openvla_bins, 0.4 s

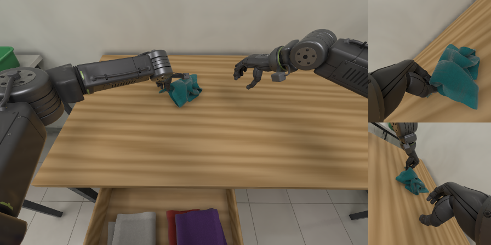R 191 -134 550, -11 50 86, -63 -71 32, 37, tips 13 15 104, 17 64 105, 3 64 105, -10 64 102, -23 66 92. L -65 -141 674, 0 55 83, 6 83 -55, 3, tips 13 -29 105, 18 -45 106, 3 -43 106, -11 -38 102, -23 -40 92. Base. Head 0 52. Camera 1320, 0 -61 -79

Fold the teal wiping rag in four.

128 128 128 128 128 128 117 128 128 128 128 128 128 128 128 128 128 128 128 128 128 128 127 125 122 130 129 130 0 128 128 128 128 128 128 128 128 128 128 128 128 128 128 128 128 128 128 128 128
